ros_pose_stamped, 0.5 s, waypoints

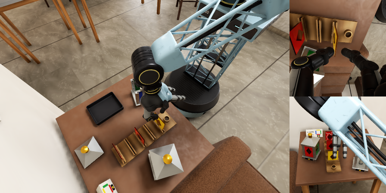R 754 180 160, -9 18 -98, -100 -2 9, 15, tips 0 -20 176, 30 124 157, 0 18 178, -30 122 159. Camera 949 326 718, -31 -39 -87, -76 65 -2
pose: {position: {x: 0.7540, y: 0.1796, z: 0.1605}, orientation: {x: -0.707, y: 0.700, z: 0.095, w: 0.032}}
gripper: {position: 0.0155}
thumb: {thumb_x: 0.0000, thumb_y: -0.0205, thumb_z: 0.1758}
index: {index_x: 0.0303, index_y: 0.1243, index_z: 0.1568}
middle: {middle_x: 0.0000, middle_y: 0.0183, middle_z: 0.1785}
ring: {ring_x: -0.0303, ring_y: 0.1223, ring_z: 0.1592}

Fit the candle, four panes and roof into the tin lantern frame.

pose: {position: {x: 0.7566, y: 0.1889, z: 0.1584}, orientation: {x: -0.686, y: 0.718, z: 0.112, w: 0.039}}
gripper: {position: 0.0159}
thumb: {thumb_x: 0.0000, thumb_y: -0.0206, thumb_z: 0.1764}
index: {index_x: 0.0303, index_y: 0.1241, index_z: 0.1570}
middle: {middle_x: 0.0000, middle_y: 0.0181, middle_z: 0.1785}
ring: {ring_x: -0.0303, ring_y: 0.1252, ring_z: 0.1564}
